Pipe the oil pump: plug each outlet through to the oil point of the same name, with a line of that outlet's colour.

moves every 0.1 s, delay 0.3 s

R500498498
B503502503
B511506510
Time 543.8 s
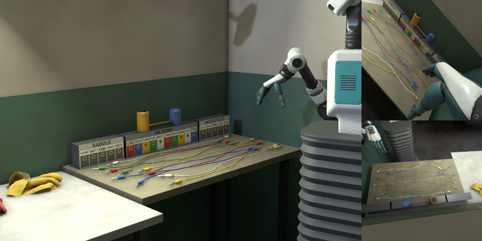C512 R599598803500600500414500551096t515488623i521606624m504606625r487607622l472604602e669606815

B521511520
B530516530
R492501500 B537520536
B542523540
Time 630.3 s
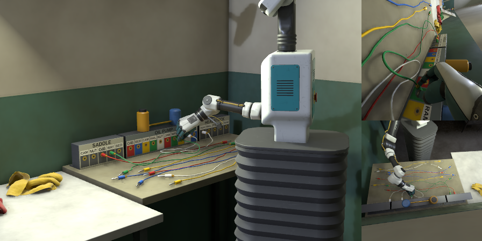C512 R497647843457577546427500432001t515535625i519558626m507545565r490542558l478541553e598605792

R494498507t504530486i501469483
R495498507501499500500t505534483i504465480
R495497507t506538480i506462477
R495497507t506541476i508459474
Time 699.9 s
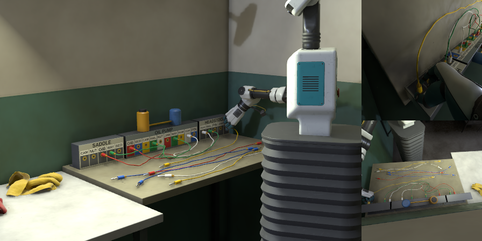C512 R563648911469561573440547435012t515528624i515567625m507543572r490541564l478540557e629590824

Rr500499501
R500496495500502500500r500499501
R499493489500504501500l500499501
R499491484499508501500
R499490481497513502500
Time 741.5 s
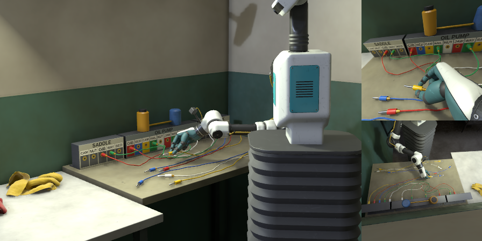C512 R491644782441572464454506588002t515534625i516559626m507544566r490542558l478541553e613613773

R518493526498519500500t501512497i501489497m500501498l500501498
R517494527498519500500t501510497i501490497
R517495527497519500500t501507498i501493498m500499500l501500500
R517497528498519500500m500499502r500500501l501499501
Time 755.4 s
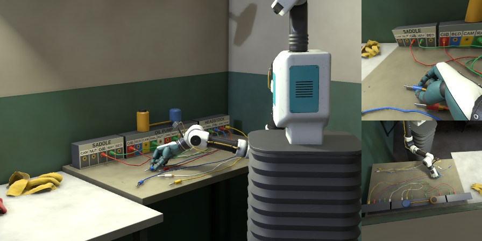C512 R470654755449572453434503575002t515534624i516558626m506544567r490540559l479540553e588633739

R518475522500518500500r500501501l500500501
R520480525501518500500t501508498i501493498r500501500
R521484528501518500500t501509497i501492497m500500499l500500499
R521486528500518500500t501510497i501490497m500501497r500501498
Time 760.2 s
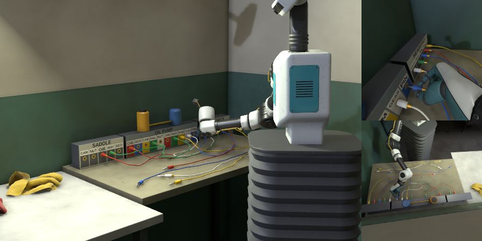C512 R522647866453572551574500568001t516534624i516557626m506544567r490542559l479541554e594607781

R496498502t502516495i503484494r500500498
Rt500505498i500494498m500500501r500500501l500500501
R501497498t499498500i495501500m500500502
R507499492t499496500i498503500
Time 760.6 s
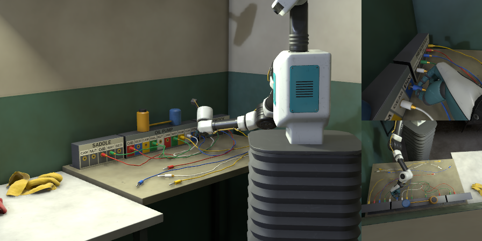C512 R521648868454573551574500567000t517535624i521557626m506544564r490543557l478542552e590608780

R513500486501500500500
R511500488
R506498494t499504500i500496499m500499508r500498508l501497507
hold
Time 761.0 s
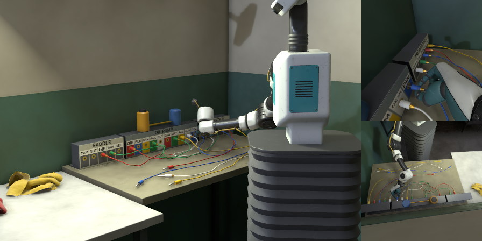C512 R522648866453572551574500568005t516532624i516560626m506544566r490543558l478542553e592607781

R499498500m500500507
Ri499500500
R499499500t501506498i501494498m500501500r500500499l500501499
R499498500t502514495i503485494m500500497r500500497l501500498
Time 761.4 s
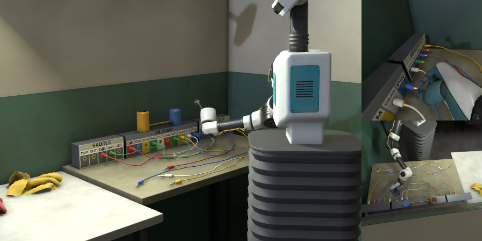C512 R524648864453572551574500568000t515535624i516556625m506543573r490541566l479538560e597607782

R499498500t503522491i504477490l501500497
R497498501i504479490m500500497r500500497l501500497
R495498502t502521491m500500497r500500497
R493498503t502521492m500500497r500500497l501500497
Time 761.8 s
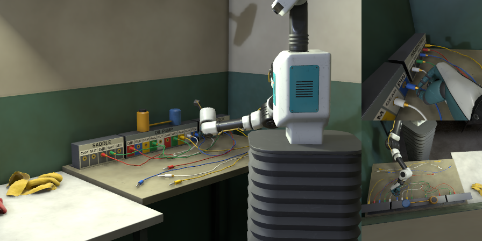C512 R524648864453572551574500567000t515538623i517554624m506544572r490541564l479539558e596607781

R493499504t502519493i503481492m500500497r500500497l500500498
R493499504t502517494i503483493m500500497r500500497l500500498
R492499504t502515494i503484493m500500497l500500498
R492499504t501513496i500486495m500500497r500501497l500501498
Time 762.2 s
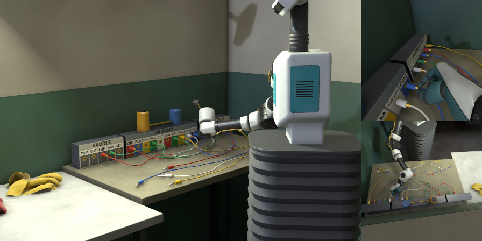C512 R522648866454572551574500567000t515538623i517554625m506544568r490540561l479539555e593608780

R491499505t501507498i497492497m500500497
R490499507t501506499i496493498m500501498
R489500507500499501500t503507498i499492497r499501499l500501499
R490501506t504505499i501494498
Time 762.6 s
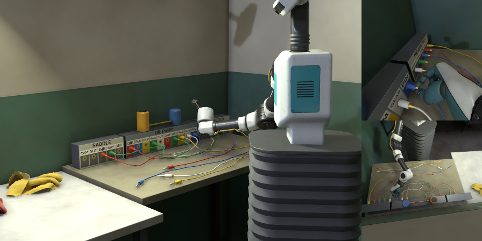C512 R521648867454572552574499567000t513538623i519553625m506544565r490541557l479540552e590608780

Rt505504499i501495498m500500501r499501500l500501500
Rt504503500i500497499m500499502r500500502l500500502
Rm500499503r500500503
Rt505506499i501494498
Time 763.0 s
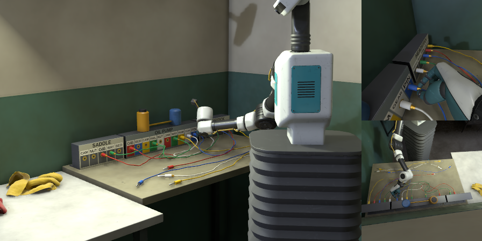C512 R521647867454572551574500567000t511537623i516554625m506545564r490542557l478541552e588608779

R496500501t505507499i501493498r500501500
R501500497t505506499m500501499l501500499
R502500497i501494498
R501499498t503505499r500500499l500500499
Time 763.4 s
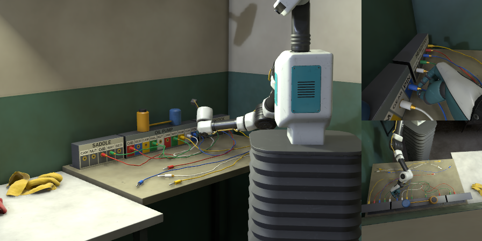C512 R521647867454572551574500567000t511537624i516554625m507544566r490542559l478541554e588608779

Rt502502499i500499499m500500502r500499501l500500501
R498499499t502496500i499506500m500499505r500498504l500499504
Rt502492500i499511500m500500505r500500504
Rt502491501i499512501m500499506r500499506l500499502
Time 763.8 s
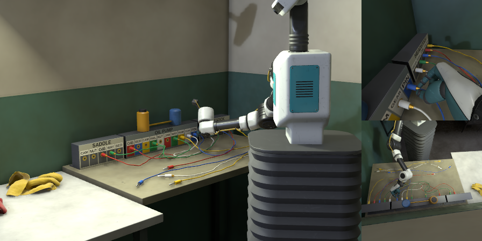C512 R521647867453572551574500568000t513537624i516554625m507545565r490543558l478541553e592607781

Rl500500502
Rt500497500i499503500m500499503
hold
Rl501500502
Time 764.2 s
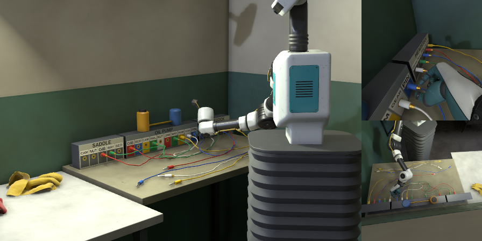C512 R521648867453572551574500568011t515528625i515566626m507544573r490541565l478539557e592608781

R504496494
R509492486
R512488474500499500500
R512485460500496500500
R508485452500491500500
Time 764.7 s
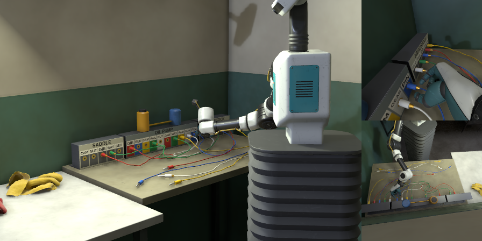C512 R522647866453572551574500568011t515528624i515565625m507543574r490541566l479539559e593607781

R501488450500486500500
R494492453499482500500
R489494456499481500500
R486496459499480500500
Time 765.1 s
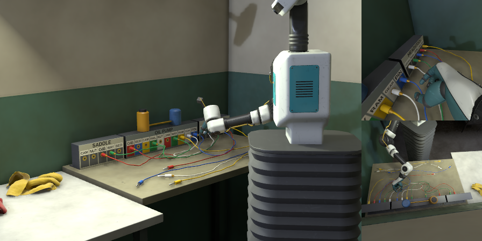C512 R526642851450572549569500572011t515528624i515566625m507543574r490541566l479539559e609599787

R485497461499480500500
R484498462499481500500
R483499462499481500500
R483499463500480500500
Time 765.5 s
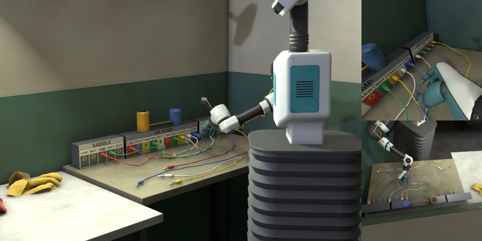C512 R521640830437572531544500590012t515528624i515566625m507543574r490541566l479539559e614578796

R484500464500480500500e509514493
R483500465499481500500e513527487
R482500465499481500500e514534482
R482501465500481500500e512534480
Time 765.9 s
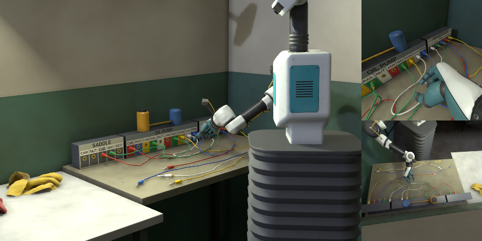C512 R514640813431572512517501599012t515528624i515566625m507543574r490541566l479539559e617579795

R483502464500480501500e508532480
R483502465500481501500
R483501465500481500500
R484503464500481500500
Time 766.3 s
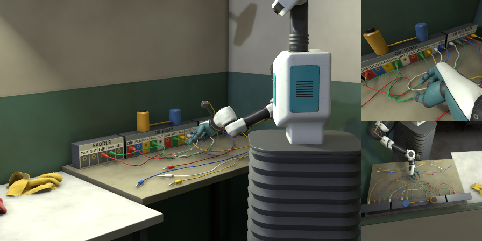C512 R507641798431572491489502599012t515528624i515566625m507543574r490541566l479539559e621594786

R486504463500480500500
R488504461500480500500
R490504459500481499500
R493504461500483499500
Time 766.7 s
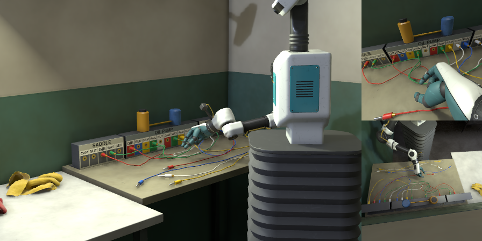C512 R501642783436572472462502592012t515528624i515566625m507543574r490541566l479539559e621607776

R498504467500486500500
R501503478500491500500
R501501489
R500499497500499500500
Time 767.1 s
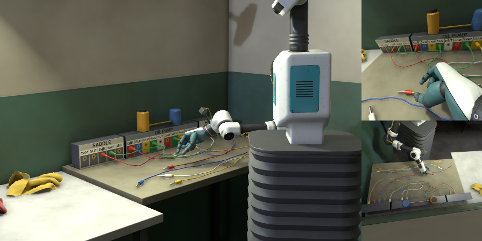C512 R498644766446572456439502579012t515528624i515566625m507543574r490541566l479539559e620617766

hold
hold
R493502500500499500500
R485506501500498500500
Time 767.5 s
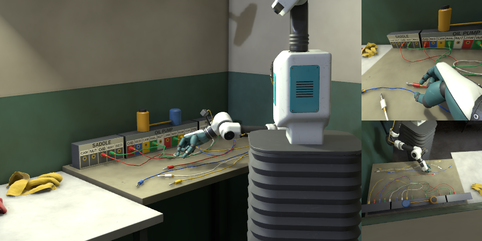C512 R498645761448572453435502576012t515528624i515566625m507543574r490541566l479539559e620618765

R479514502500497499500
R477521502500497499500
R483522502500498500500
R491519501
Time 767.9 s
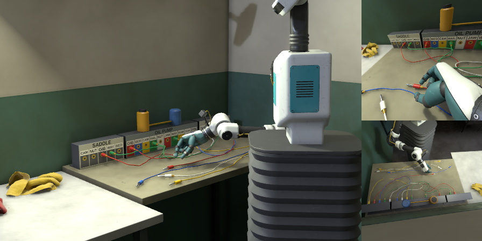C512 R495646762449572452434502575012t515528624i515566625m507543574r490541566l479539559e617620763

R498513500
R500507499t500505500i501496500
R500504499
hold
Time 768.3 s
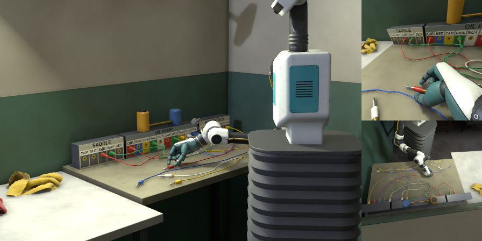C512 R488656763451572450431503572012t515528624i515566625m507543574r490541566l479539559e609626756

Rt500504500i500496500
R501502499t499504500i500496500
R501501499t499504500i500496500
Rt499504500i500495500
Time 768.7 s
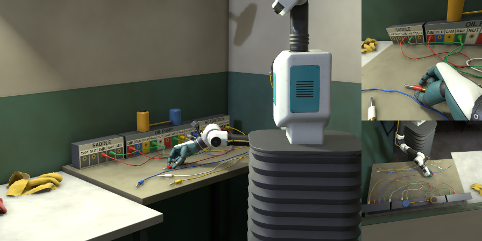C512 R488657763450571451431502572006t516532624i516562625m507543574r490541566l479539559e609626755

R501500499t499502499i500498499
Rt499506498i500494498m500500499r500500499l500500499
Rt500510496i501490496m500500497r500500497l500500497
Rt500512496i501489496
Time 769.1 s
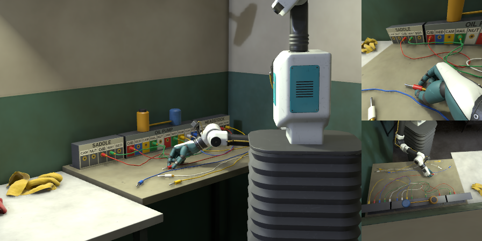C512 R488657763450572451431502573003t516534625i516560626m507543574r490541566l479539559e609626755

Rm500500497r500500497
Rt501511497m500500497r500500497l501501498
R500499499m500500497l501501498
R501495499500501500500m500500497r500500497l501501498
